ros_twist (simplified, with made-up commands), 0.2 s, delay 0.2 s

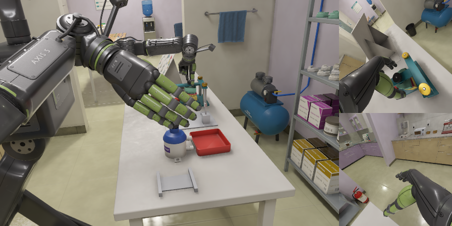R 418 -344 328, 73 18 -66, 24 -97 0, 96, tips 15 -12 123, 21 106 124, 4 106 125, -13 107 122, -28 104 102. L 592 426 120, 0 0 -100, -1 -100 0, 79, tips 15 0 125, 24 -94 126, 6 -94 125, -10 -40 66, -22 -39 59. Base. Camera 355 -784 497, 9 91 -41, 99 -13 -6

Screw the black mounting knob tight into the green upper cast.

right_twist: {linear: {x: 0.000, y: 0.000, z: 0.000}, angular: {x: 0.00, y: 0.00, z: 0.00}}
right_gripper: {position: 0.096}
right_thumb: {thumb_x: 0.000, thumb_y: 0.000, thumb_z: 0.000}
right_index: {index_x: 0.000, index_y: 0.000, index_z: 0.000}
right_middle: {middle_x: 0.000, middle_y: 0.000, middle_z: 0.000}
right_ring: {ring_x: 0.000, ring_y: 0.000, ring_z: 0.000}
right_little: {little_x: 0.000, little_y: 0.000, little_z: 0.000}
left_twist: {linear: {x: -0.004, y: 0.006, z: -0.081}, angular: {x: -0.03, y: -0.03, z: 0.00}}
left_gripper: {position: 0.079}
left_thumb: {thumb_x: 0.000, thumb_y: 0.000, thumb_z: 0.000}
left_index: {index_x: 0.000, index_y: 0.000, index_z: 0.000}
left_middle: {middle_x: 0.000, middle_y: 0.000, middle_z: 0.000}
left_ring: {ring_x: 0.000, ring_y: 0.000, ring_z: 0.000}
left_little: {little_x: 0.000, little_y: 0.000, little_z: 0.000}
cmd_vel: {linear: {x: 0.000, y: 0.000}, angular: {z: 0.00}}
